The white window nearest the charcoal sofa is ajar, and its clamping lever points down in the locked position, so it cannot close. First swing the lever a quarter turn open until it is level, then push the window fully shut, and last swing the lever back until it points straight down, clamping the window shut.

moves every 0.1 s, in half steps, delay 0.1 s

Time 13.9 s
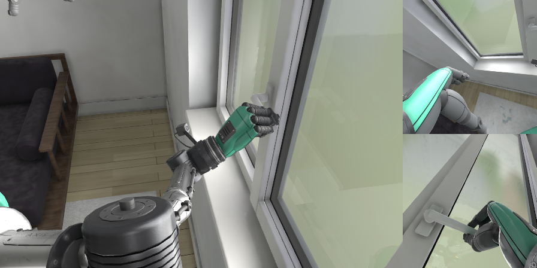C538 R547598388593515535519402494000t514537623i518546624m506545563r490543556l478542551e488578300 L431544409500600501443500418096t515512623i521394624m504394625r487393622l472396602e343534412

R513508509500504500500
R517508508499504503500
hold
Rt509539479i508464473 L504504507
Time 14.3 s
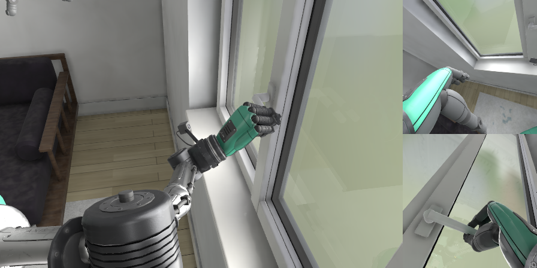C538 R547598389593515533518402493000t513537623i518546624m506545563r490543556l478542551e488577301 L430544409500600501443500418096t515512623i521394624m504394625r487393622l472396602e343534412

hold
hold
R514516508508502502500
R511524510518502503500
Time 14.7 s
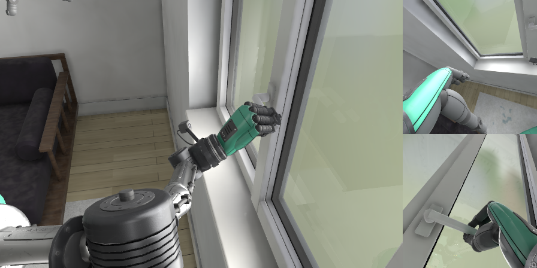C538 R548598389593515533518402492000t513537623i518545623m506545563r490543556l478542551e488578302 L431544409500600501443500418096t515512623i521394624m504394625r487393622l472396602e343534412

R508536509529502505500t510539479i508466474
R508548512536500508500t511539479
R508558516539500509500t509540478i508467476
R507556519536498508500
